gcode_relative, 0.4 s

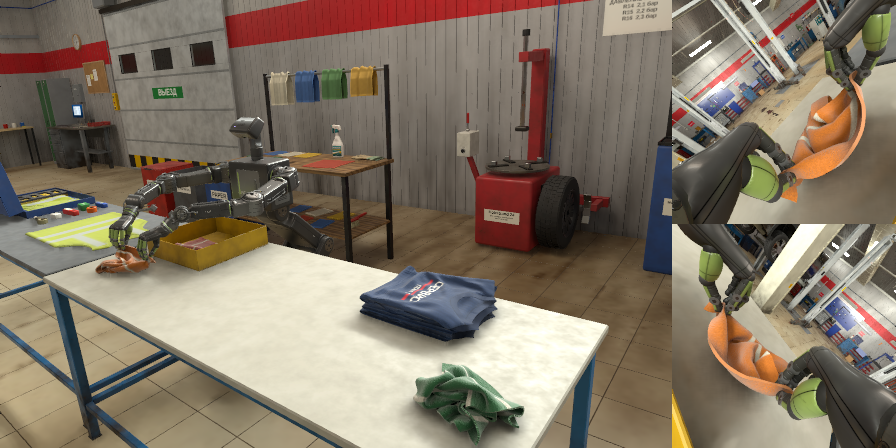R 729 -133 77, 28 9 -96, 85 45 29, 0, tips 13 43 123, 22 56 126, 4 56 126, -13 50 122, -27 52 110. L 743 59 73, 29 -14 -95, -84 43 -32, 1, tips 15 -34 124, 21 -49 125, 9 -51 127, -12 -47 122, -27 -49 109. Base. Camera 1745 1848 729, -75 -60 -29, -61 79 -6

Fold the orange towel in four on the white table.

T1 G91 G1 X-13.6 Y-3.3 Z34.4 A3.3 B-3.2 C-6.7 S0.0
T2 G91 G1 X-12.7 Y7.5 Z34.2 A-1.2 B-2.1 C4.4 S0.0
